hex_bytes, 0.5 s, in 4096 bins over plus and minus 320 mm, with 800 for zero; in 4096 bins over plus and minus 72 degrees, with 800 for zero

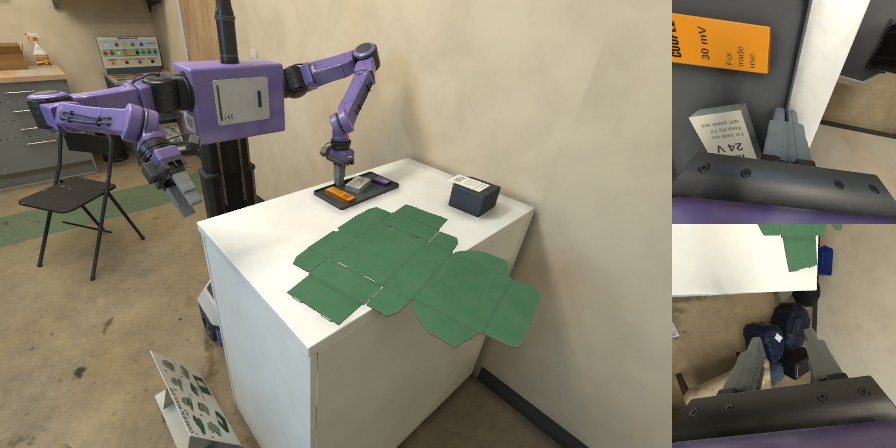R -304 372 666, 57 68 -46, 53 -73 -43, 50. L 30 524 1152, -1 100 -1, -66 0 75, 3. Base. Camera 1442, 2 52 85, 100 -4 0

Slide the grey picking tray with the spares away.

8008008008008008007875DB7F67FF800800800FFF800800800
